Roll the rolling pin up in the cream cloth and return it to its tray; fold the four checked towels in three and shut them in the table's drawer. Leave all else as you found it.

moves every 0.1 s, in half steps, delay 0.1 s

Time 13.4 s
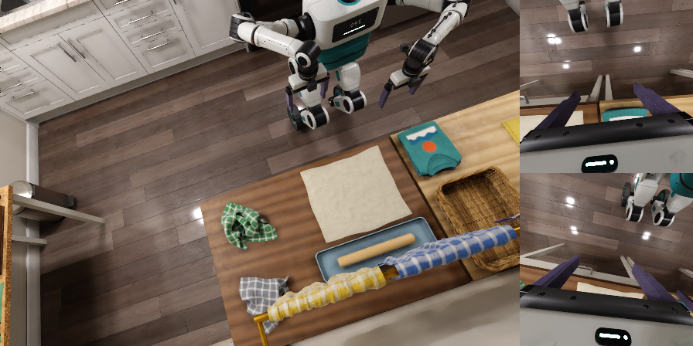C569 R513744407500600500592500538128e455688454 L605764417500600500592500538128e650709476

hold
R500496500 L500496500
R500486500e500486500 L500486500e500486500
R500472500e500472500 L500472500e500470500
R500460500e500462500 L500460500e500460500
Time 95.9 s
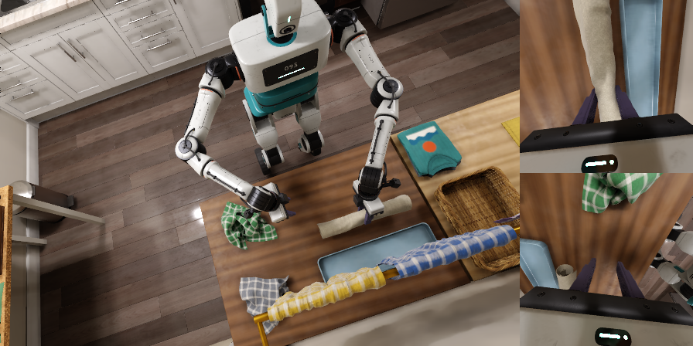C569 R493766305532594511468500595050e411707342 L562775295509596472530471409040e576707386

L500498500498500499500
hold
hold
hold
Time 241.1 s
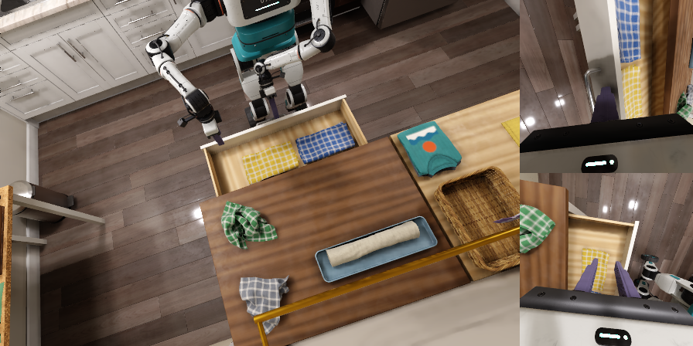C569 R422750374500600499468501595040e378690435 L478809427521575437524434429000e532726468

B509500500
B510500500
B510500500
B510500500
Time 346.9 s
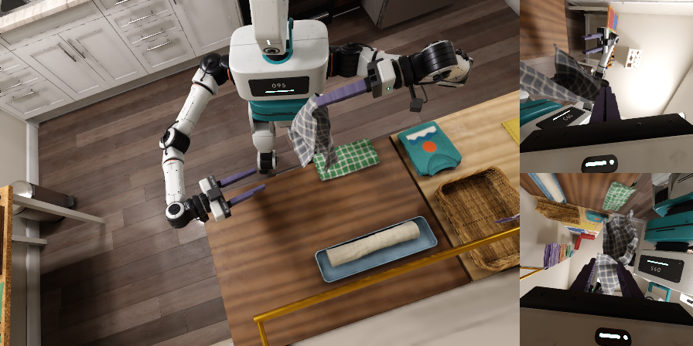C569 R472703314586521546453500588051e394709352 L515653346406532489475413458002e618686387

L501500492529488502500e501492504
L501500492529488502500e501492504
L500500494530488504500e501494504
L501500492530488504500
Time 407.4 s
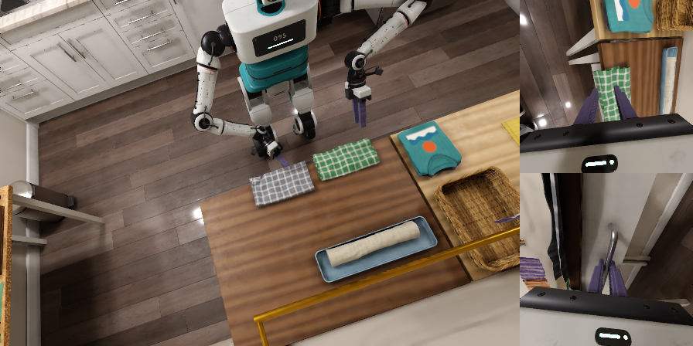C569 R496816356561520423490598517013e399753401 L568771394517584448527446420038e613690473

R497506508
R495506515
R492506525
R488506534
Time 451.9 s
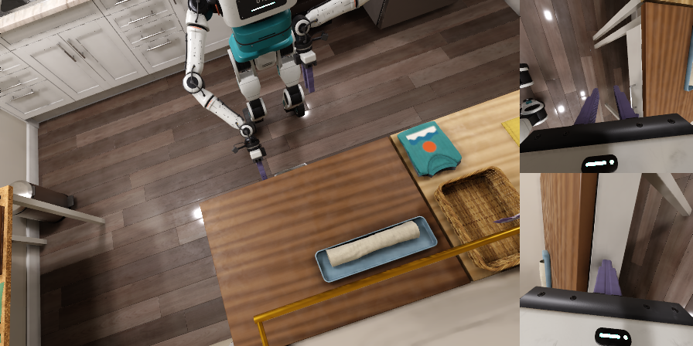C569 R464811343525562426480578559000e395736435 L518761435513590459529457414036e578687490

R508498469
R508496469
hold
R505496479
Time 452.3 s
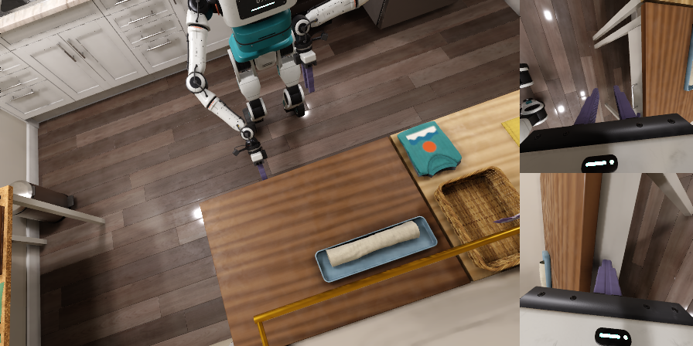C569 R465811341525562426480578559000e397736434 L518761435513590459529457414036e577687490

hold
hold
R495494509
R485492537
R478492564
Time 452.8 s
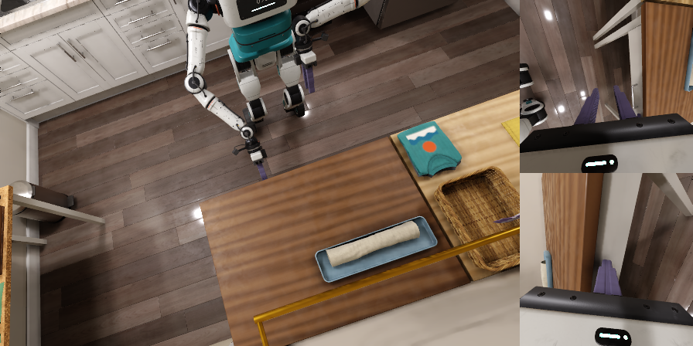C569 R464810344525562425481579559000e393736435 L518761435513591460529458414036e578687490

R479484569e440494513
R480484563
R482486559502500501510 L500500500500500500506
R480486559506500502500
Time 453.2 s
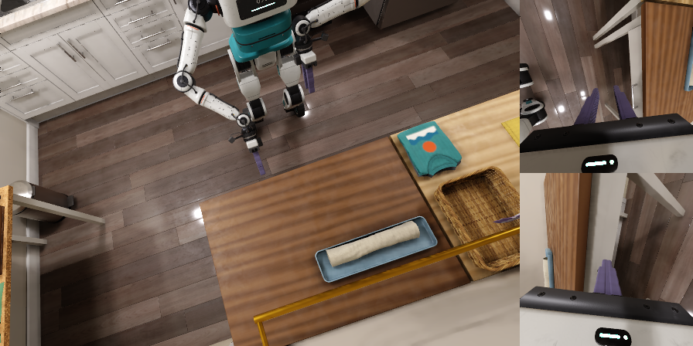C569 R459807358525561425481579558000e380734438 L518761435513591460529458414036e578687490

R480482559509500503520 L500500500500500500511
R482480557513500505500
R483478556515500505530 L500500500500500500517
R483474556515500505500
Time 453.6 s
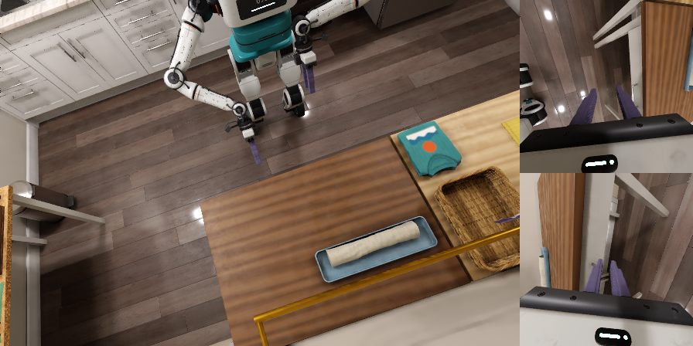C569 R455802371523568431479573565030e373730440 L518761435513591460529458414053e578687490

R482470553513500505510 L500500500500500500505
R482468551513500505500
R484466552513500505510 L500500500500500500506
R484464552513500505500e480468502
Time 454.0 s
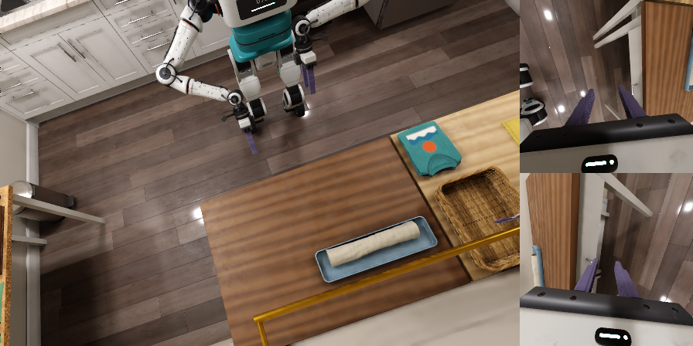C569 R451795383521576438476566572050e366725441 L518761435513591460529458414064e578687490

R484460547513500505510 L500500500500500500505
R484456545515500505500
R487454544515500505510 L500502500501500498506
R487452544513500505500
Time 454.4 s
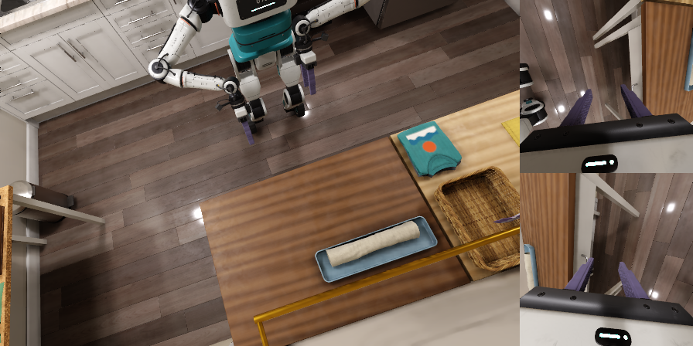C569 R448786393518582446474557578070e362718442 L518761435514591460528458414075e577687490

R486448542513500505510 L500500500500500500505
R486446540513500505500
R490448535513500505500
R493468521
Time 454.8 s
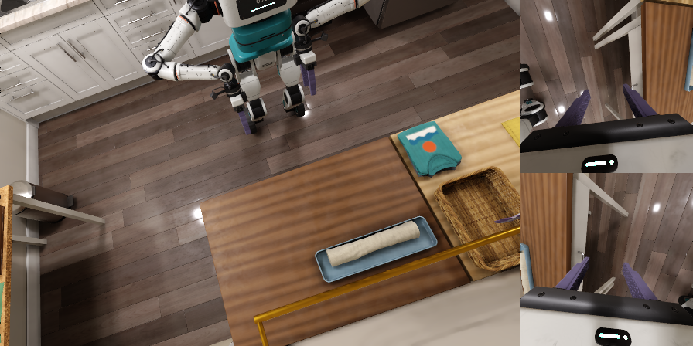C569 R445774402515587454472548583080e360712443 L518761435514591460528458414080e577687490

hold
hold
hold
hold
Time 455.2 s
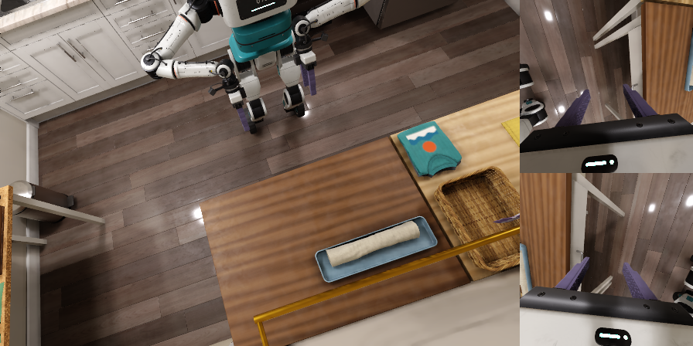C569 R444773403515588455472547583080e360711443 L518761435514591460528458414080e577687490

hold
hold
hold
hold
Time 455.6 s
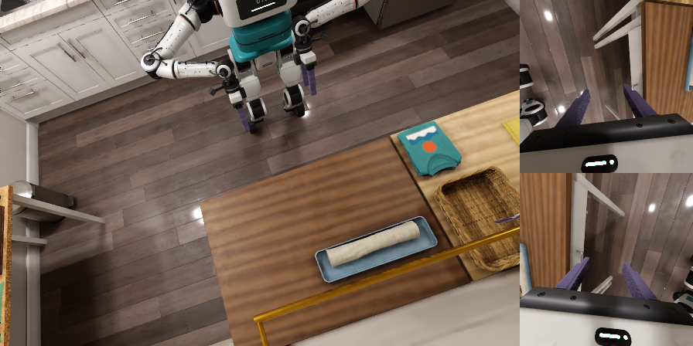C569 R444773402515588455472547583080e360711443 L518761435514591460528458414080e577687490

hold
hold
hold
hold
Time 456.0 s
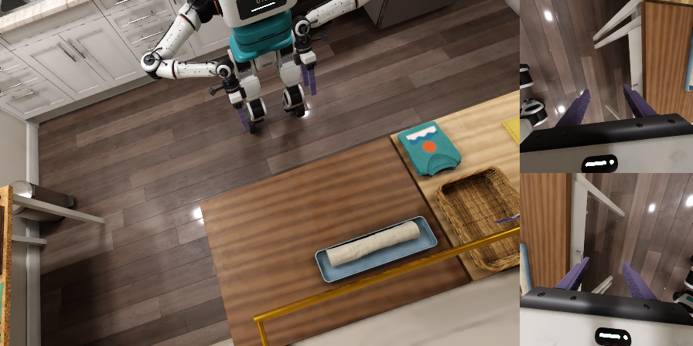C569 R444773402515588455472547583080e360711443 L518761435514591460528458414080e577687490

done
